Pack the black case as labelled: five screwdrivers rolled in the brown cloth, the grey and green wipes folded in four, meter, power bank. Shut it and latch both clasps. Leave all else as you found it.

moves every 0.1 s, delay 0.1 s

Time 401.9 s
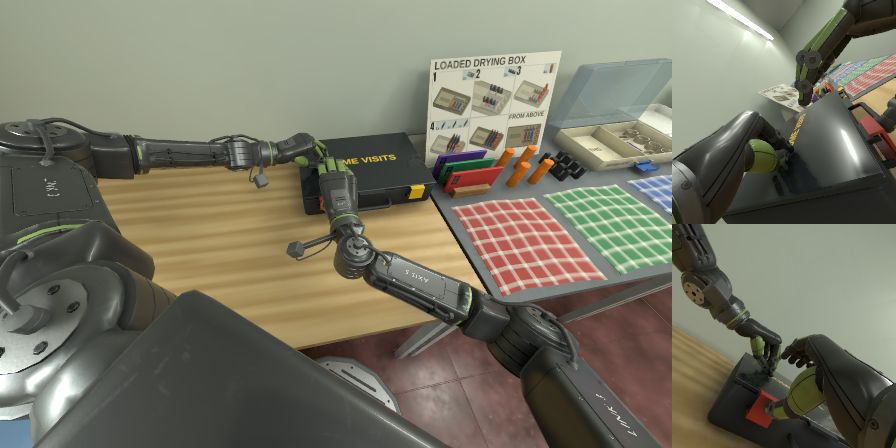C552 R498599355484558580489418556071t516503624i521588625m504589625r487589622l473590609e579599269 L495607382560576526430565470000t512450622i521447626m504447627r488452621l473451610e404553316 E528552

Rt499522499 Lt503503501i500504498m501504498r500498500
Lt503502501i500505498l500496500
R503497501 L501504499t503501501i499505498
R504498496t498522499 L501502499t503500501
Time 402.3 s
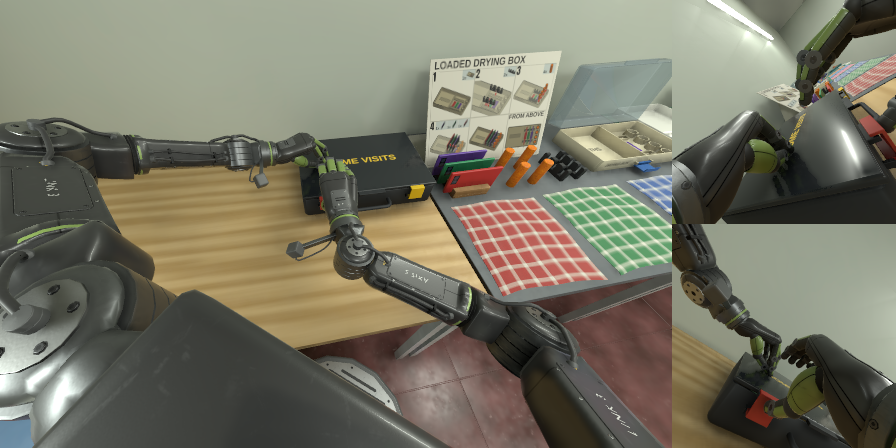C552 R498599354484557580489418556070t516504625i521588625m504589625r487589622l472590609e579599269 L495607382560576525430565470000t512451622i522448626m504447627r488450621l473449610e404553316 E528552

R505499490 L501499499
R505499485 L501495499t503499500i499505498
R506499480t499505499e509504493 L500489499t503499500
R507497475t500486501e512503492 L500481498t503499500i500504499
